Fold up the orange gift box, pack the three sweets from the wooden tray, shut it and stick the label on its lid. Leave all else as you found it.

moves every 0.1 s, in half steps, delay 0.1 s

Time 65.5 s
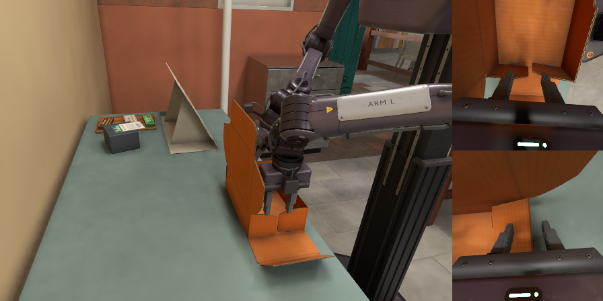C527 R519614451451586488476500597048e585535532 L537616397498600505598501521047e601527354

R502526497
R500524507e494500498
R504522505
R503522507
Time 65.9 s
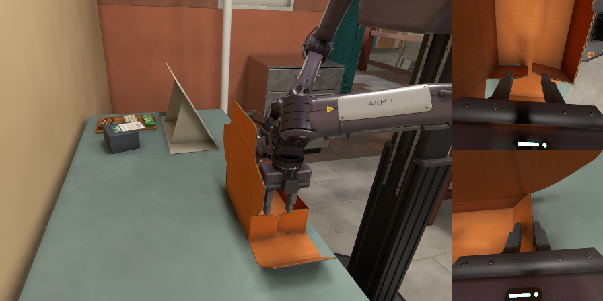C527 R519619449451586488477500597019e584536529 L537616397498600505598501521047e601527354

R502528511
R501536513
R502542511
R502546511
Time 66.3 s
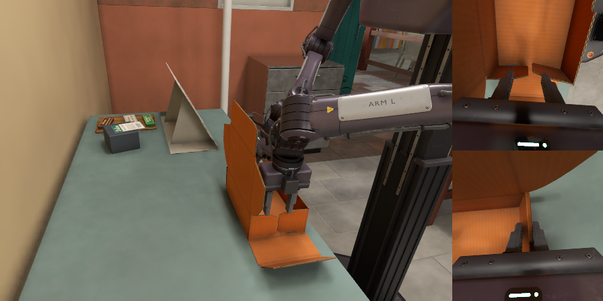C527 R519621450450586487476501597016e584536529 L537616397497600505598501521047e600527354

R500544510502500497500 L506510499500498497500
R500532507
hold
R500506507
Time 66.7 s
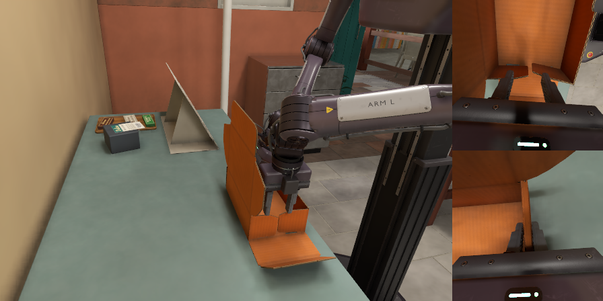C527 R519628450452587487476501597014e584538526 L537616396498600505598501521047e600527354

hold
R500500500500500500500 L500500500500500500500
hold
hold
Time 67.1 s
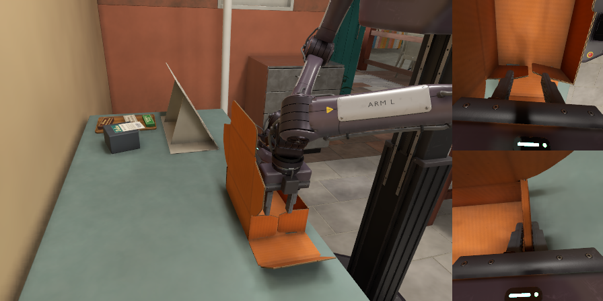C527 R519629450452587487476501597015e585538526 L537616396498600505598501521048e601527354

L503500502
hold
hold
R500502510
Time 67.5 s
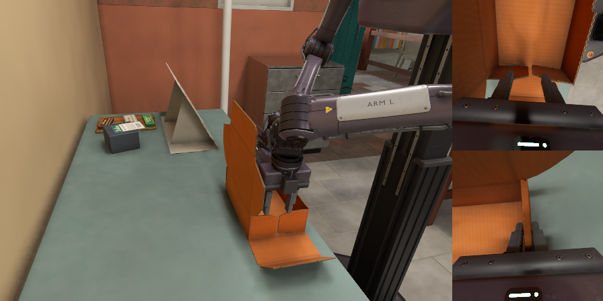C527 R519629450452587487476501597015e585538526 L537615396498600505598501521048e601527354

R500502514502502504495
R498502513
R500504507502500501495
hold
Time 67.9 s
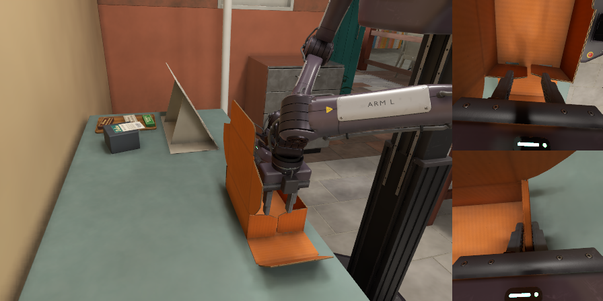C527 R519628451451587488477500597014e585537527 L537615397498600505598501521048e601527354

hold
R500514503
R500524503
R500532503
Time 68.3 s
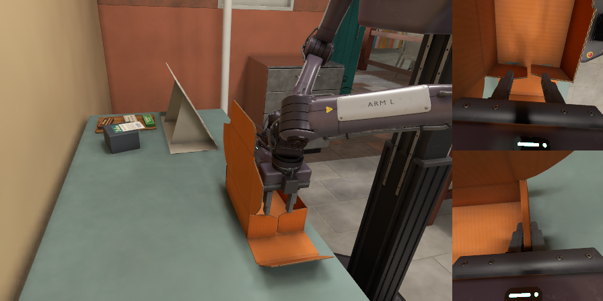C527 R519629452451587489477500597011e585537526 L537615397498600505598501521048e601527354

R500540503
R500538503
hold
hold
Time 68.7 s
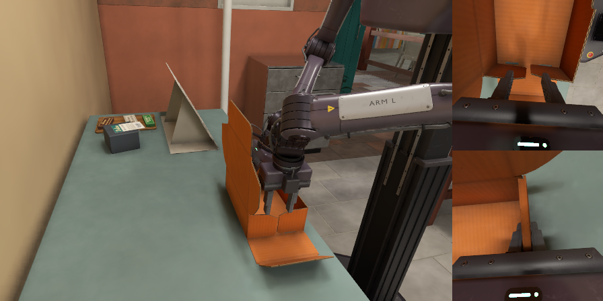C527 R519630452452587489478500597011e585538525 L537615397497600505598502521048e600527354

R499534502499498504500
hold
hold
R499536502
R499538502
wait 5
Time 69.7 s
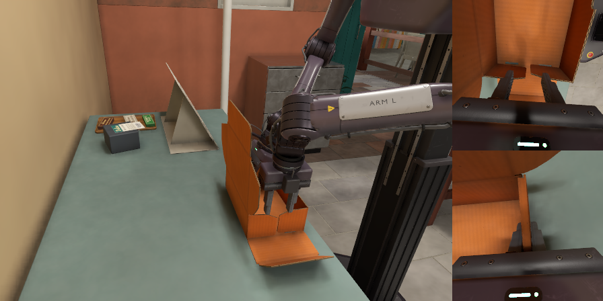C527 R519630452453588489478500597011e585538525 L538615397497600505598502521048e600527354

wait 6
R499526502
R499516502
R499504502
R497494500498498506496
R497494500
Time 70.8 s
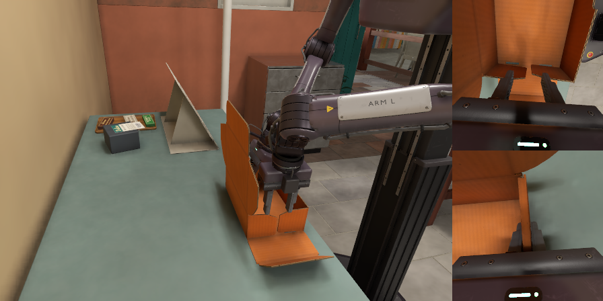C527 R519630452454588489477500597011e585538525 L537615397498600505598501521047e601527354

hold
hold
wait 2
R502498501499500504504
hold
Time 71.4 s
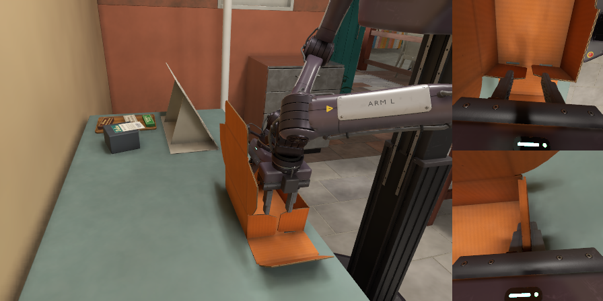C527 R519629452452587489477500597009e585538526 L537615396497600505598502521048e601527354

hold
R500500500
hold
hold
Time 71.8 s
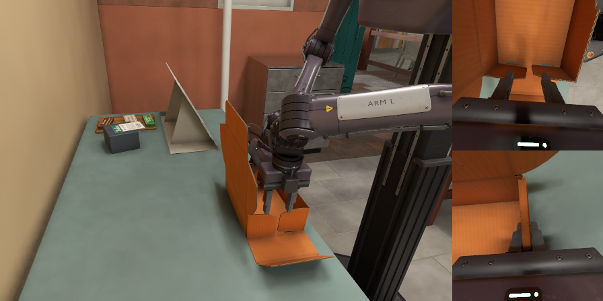C527 R519629452452587489477500597013e585538526 L537615397497600505598502521048e601527354

hold
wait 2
R502502501499500502496
hold
hold
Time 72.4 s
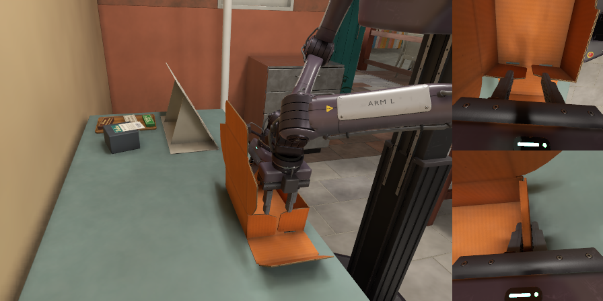C527 R519629452451587488477500597013e585538526 L537615397497600505598502521048e601527354

R502502501502500501500
hold
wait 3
R502508501
R502518501
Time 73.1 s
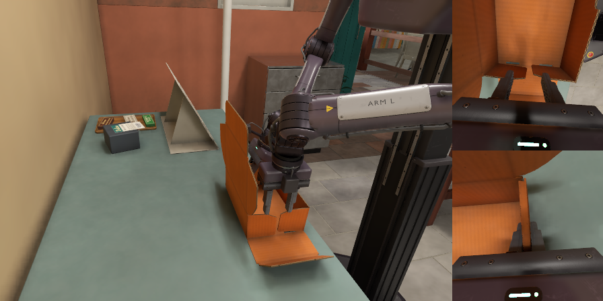C527 R519629452451587489477500597009e585538526 L537615397497600505598502521048e601527354

R502530501
R502538501
R502540501
hold
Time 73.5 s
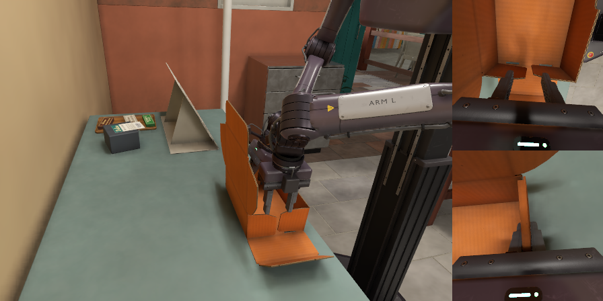C527 R519630452451587489478500597010e585538525 L537615397497600505598502521047e600527354

hold
hold
hold
hold
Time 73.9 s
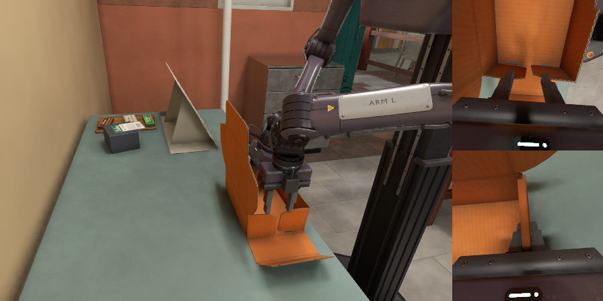C527 R519630452453588489478500597010e585538524 L537615397497600505598502521047e600527354

hold
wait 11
R499522502 L509484494500492500500
R500510500 L521464488500480500500
R500508500 L520466482499472504500
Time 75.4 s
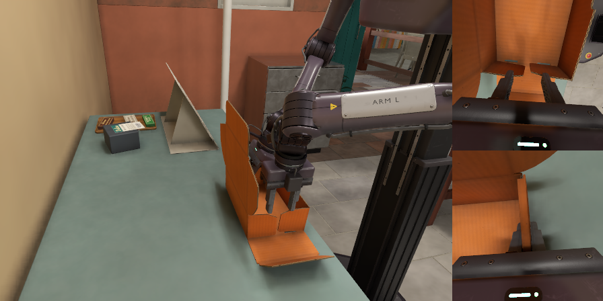C527 R519630452454588490477500597010e585538525 L539613396497600505597501526048e602527353

L517482480500468507500
L515492479500464510500
L513494478500464510500
L512496477499464509500
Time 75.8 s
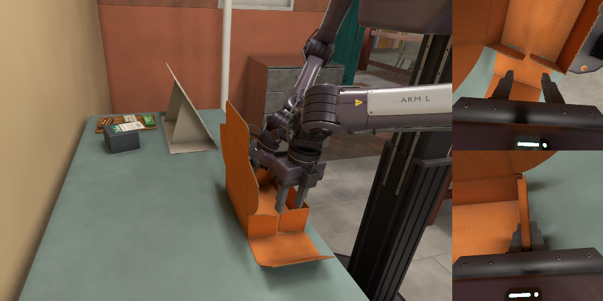C527 R519630452453588489477500597010e585538525 L543609391490599503587507549048e610526348

L512496477499464509500
L510498475500466510500
L510498473502466511500
L509500470502466511500
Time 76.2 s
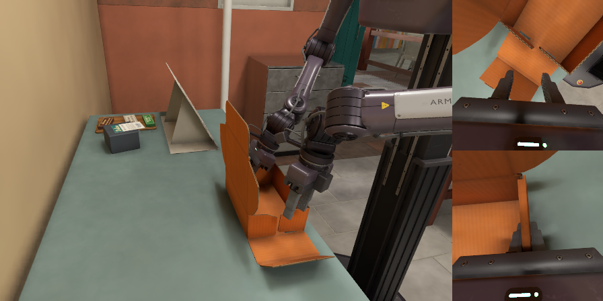C527 R519630452453588489477500597010e585538525 L545608385483599499569513571048e619525345

L509500467503464512500
L508500464506466512500
L506502460506466512500
L503504458508466513500
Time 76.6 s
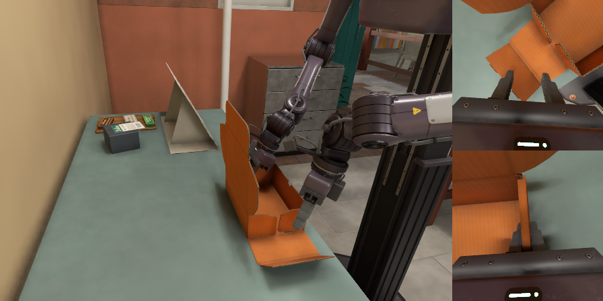C527 R519630452453588489477500597010e585538525 L546608377475597497546515587048e628521340

L504504456507468515500
L504504453508468516500
L504506453510468514500
L502506452510468514500
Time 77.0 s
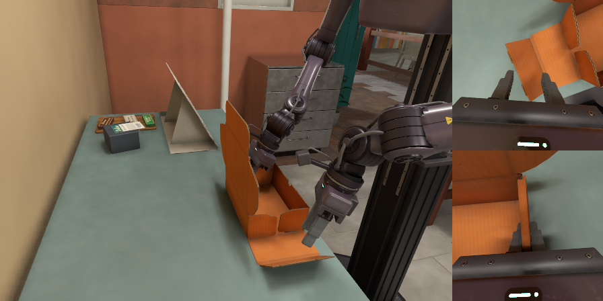C527 R519630452453588489477500597010e585538525 L547609367465594495521512597048e636516337

L503504455510468514500
L504504453508468516500
L504504453508468516500
L503504451510468514500
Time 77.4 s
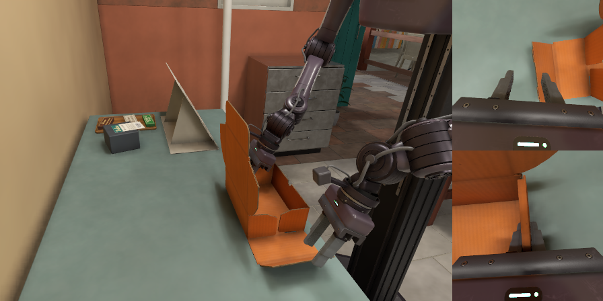C527 R519630452453588489477500597010e585538525 L548610356457590492495506600048e642513335

L504510456508470513500
L502538477504482508500
L496566499500494503500e483540527
L494570508
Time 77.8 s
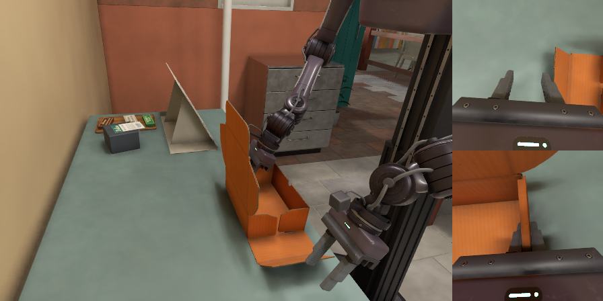C527 R519630452453588489477500597010e585538525 L548617348452587489477500597048e645513337

L492558511
L488538531500500500500
L477518553
L472506566
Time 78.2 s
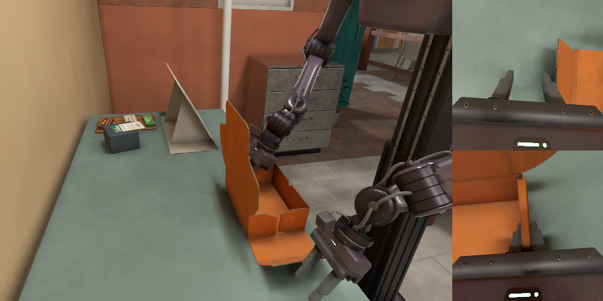C527 R519630452453588489477500597010e585538525 L545628353451587489477500597048e640522343

L471498568
L481484550
L491470533
L494464525
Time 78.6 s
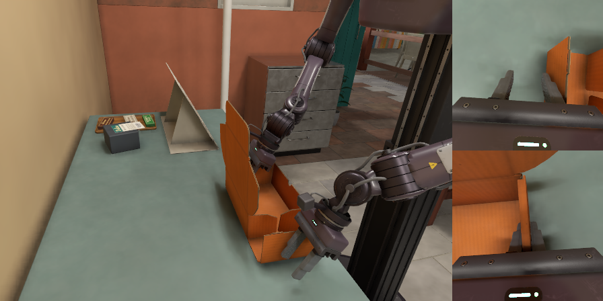C527 R519630452453588489477500597010e585538525 L540626365452587489477500597048e637527349

L494462525
L493460534
L491460543
L489464553e492504504
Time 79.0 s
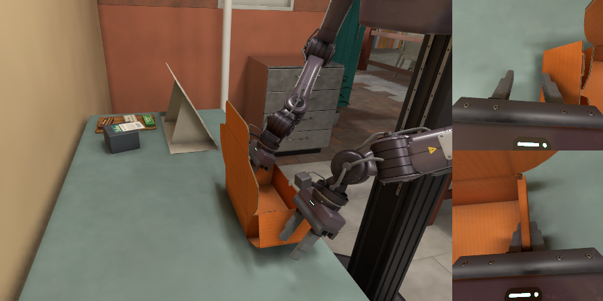C527 R519630452453588489477500597010e585538525 L539617370452587488476500597047e638526348

L488472558
L487482560
L487490560
L488494558
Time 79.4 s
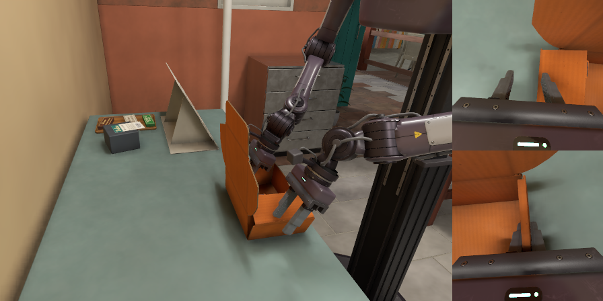C527 R519630452453588489477500597010e585538525 L536611382451587489477500597047e637528350

L489500553
L490514549
L490524545500500500487
L493530541
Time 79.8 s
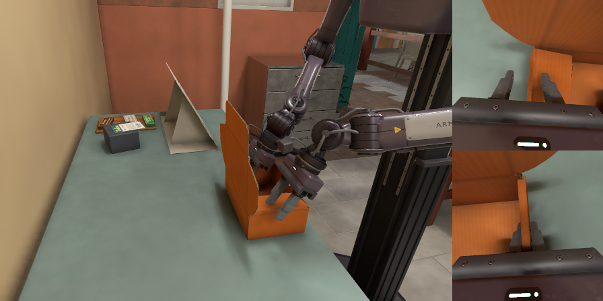C527 R519630452453587489477500597010e585538525 L533612393451586489476499597048e632532355

L496532529498500499467
L499528512
L502524497
L505522493
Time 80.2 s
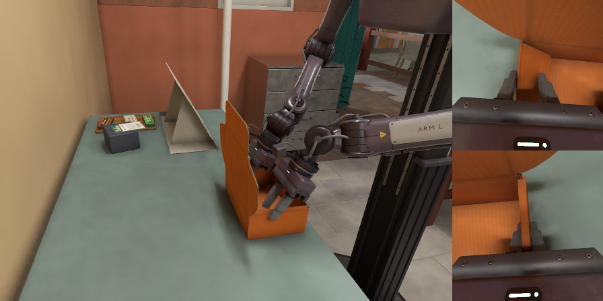C527 R519630452453587489477500597010e585538525 L532618397451586487476501597030e628535360

R502510501 L504524501
L506528502
L507534497
L507540497
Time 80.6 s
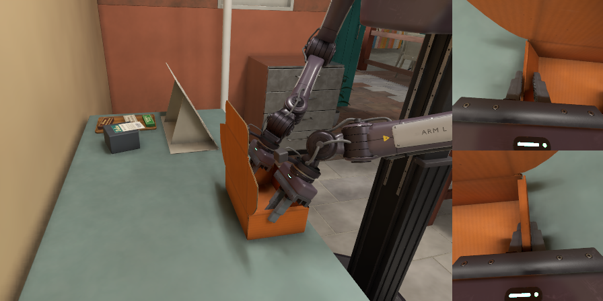C527 R519630452453587489477500597010e585538525 L532619396450586488476500597018e629535359

L507546497e490506507
L506546499
L506542499501500498493
L506530499
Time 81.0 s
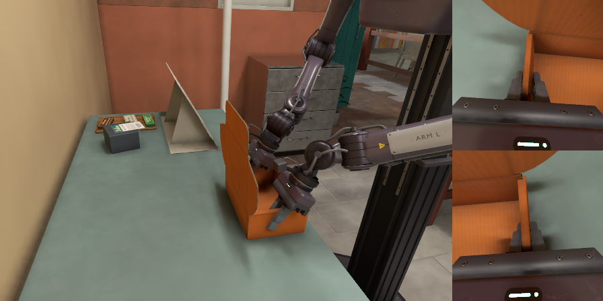C527 R519630452453587489477500597010e585538525 L532626395451586488476500597016e627536361

hold
L503508500500500497504
L504508501500502497505
L503516502
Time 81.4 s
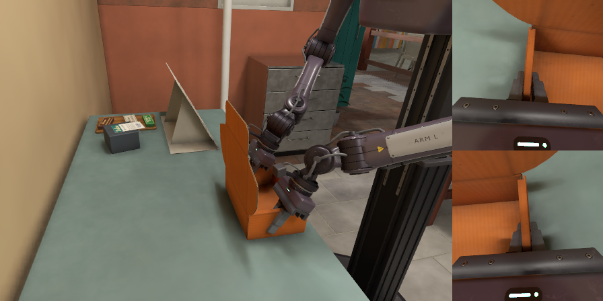C527 R519630452453587489477500597010e585538525 L533628395451586489477500597013e626536362

L503526502500500500500
L503536502
L503540502
L503540502
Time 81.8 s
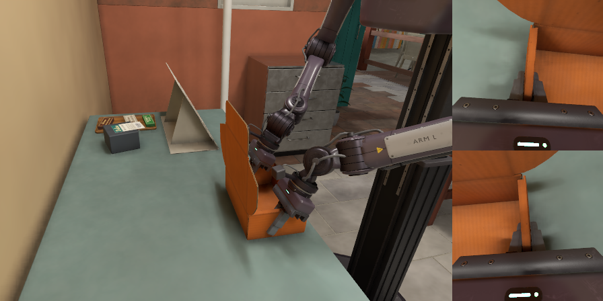C527 R519630452453587489477500597010e585538525 L533630395452587488476500597011e626536362

hold
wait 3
L500536503
L500540503
hold
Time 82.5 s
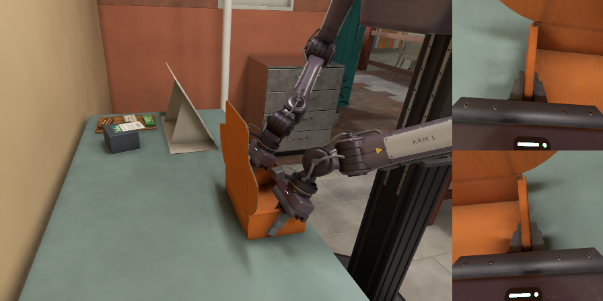C527 R519630452453587489477500597010e585538525 L533630395453588489476500597011e626537363

hold
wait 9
L500528503
L500516503
L500506503
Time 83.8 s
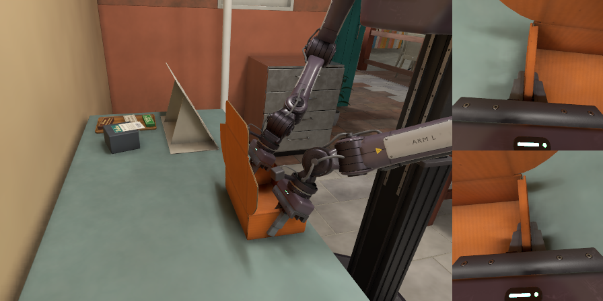C527 R519630452453587489477500597010e585538525 L533630395453588489476500597011e626537363

L500496503498502506492
L500494503
L499496504498500506504
hold
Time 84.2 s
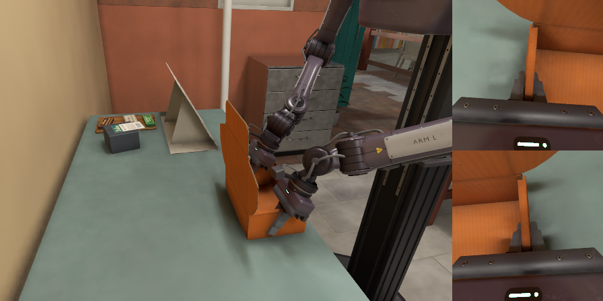C527 R519630452452587489477500597010e585538526 L533629395453588489477500597010e626536362

L499500504499500504504
hold
L499500504499500504510
L499500504499500504504
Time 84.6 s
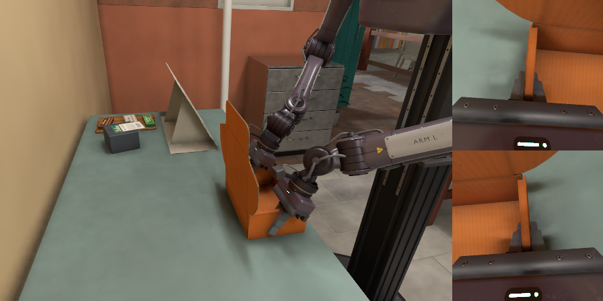C527 R519630452452587489477500597010e585538525 L533629395453588489477500597009e627536362

hold
hold
hold
hold
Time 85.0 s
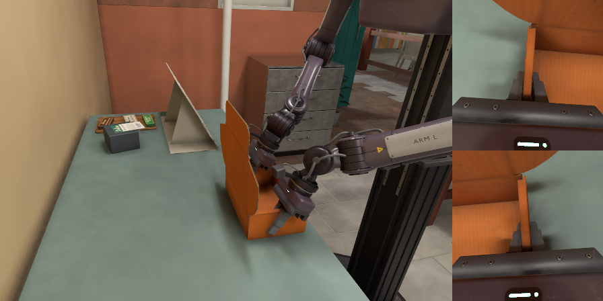C527 R519630452452587489477500597010e585538525 L533629395452587489477500597013e627536362

L500502500
L500502500500500503496
hold
hold
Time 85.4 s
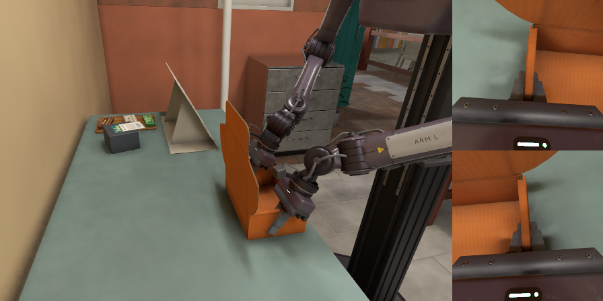C527 R519630452452587489477500597010e585538525 L533629395452587489477500597010e627536362

L499502504499500502500
L499504504
L499514504
L499524504
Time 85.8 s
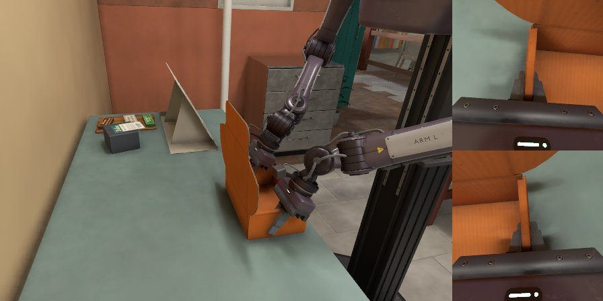C527 R519630452452587489477500597010e585538525 L533629395452587488477500597010e627536362

L499534504
L500540503
L500540503
hold
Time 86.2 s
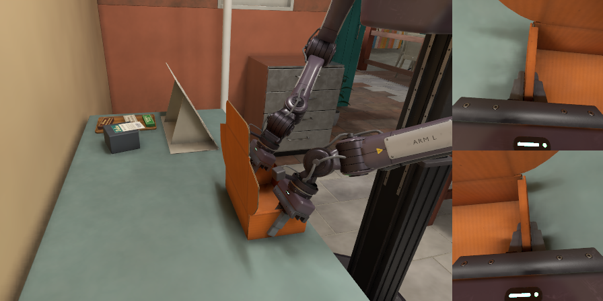C527 R519630452452587489477500597010e585538525 L533630395453587488476500597010e626537363

hold
hold
hold
hold
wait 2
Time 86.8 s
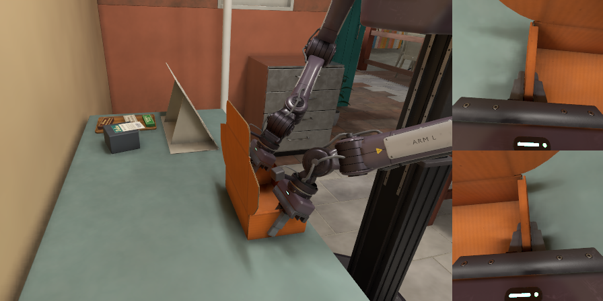C527 R519630452452587489477500597010e585538525 L533630395454588489476500597010e626537363

hold
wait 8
R502502501499500504500 L496514502
R502496501499500504521e496496509 L496496502498502506520e499496492
L495492504
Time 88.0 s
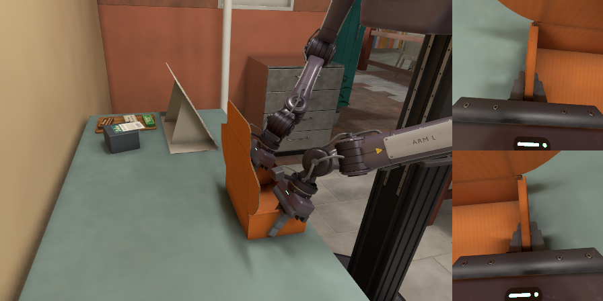C527 R519630452453587489477500597010e585538525 L533630395454588489477500597010e626537363

R500496500 L496494502
hold
hold
hold
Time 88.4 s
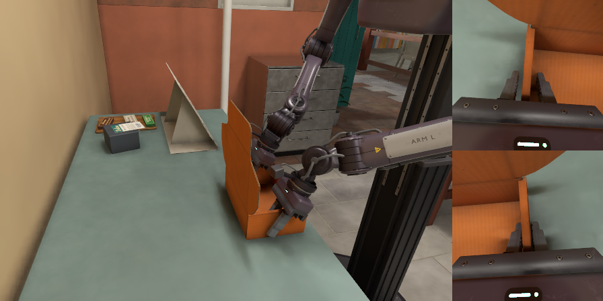C527 R519629452452587489477500597022e585538526 L532629395452587489478500597030e626536362

hold
hold
R503494502 L504494501
R520464507 L521464505
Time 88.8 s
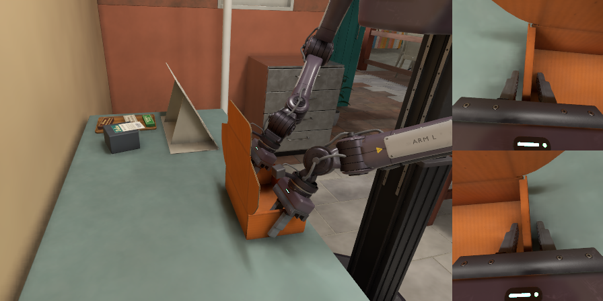C527 R519629452451586489477500597031e585538526 L533629395452587488477500597030e626536362

R540430509 L539430508
R549414510 L547414509
R547416516500500500517 L547416504500500500531
R535430537501500496500 L528438468501504496500e533468457
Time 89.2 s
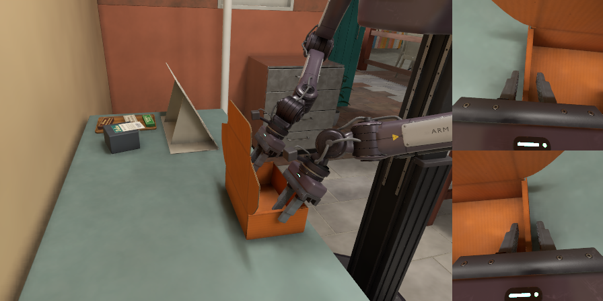C527 R526616454451586488477500597031e587534535 L539616397451587489477500597030e633532355

R524444559503500492500 L508462430501510491500e532466462
R517450569503500492500 L510472414501514488500
R519450570501500491500e531450564 L518472412501514488500
R521448571501498491500 L520470413499514487500
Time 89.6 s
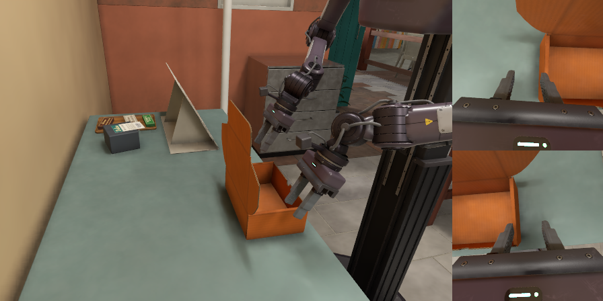C527 R532602465455589489477500597048e592526549 L543605384456589492484501599051e641524347

R521448571503498492500 L517470414499512487500
R521450571503498492500 L506472413501512488500
R518454564501500491500 L493474414502514487500
R510472541502500494500 L477474415500514486500e456488476
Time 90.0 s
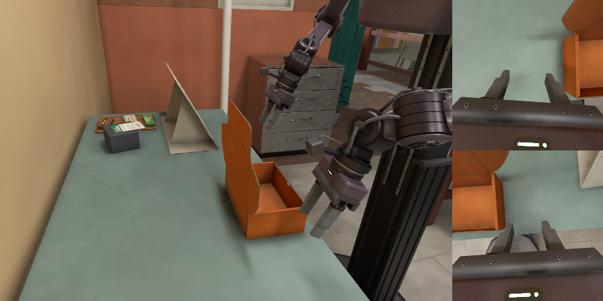C527 R536590480461591490475500597048e602514561 L546599365463593497494501600061e644518340

R504494515 L468476418499514487500
L464478420501514488500
L463476422501512488500
L463474422501512488500
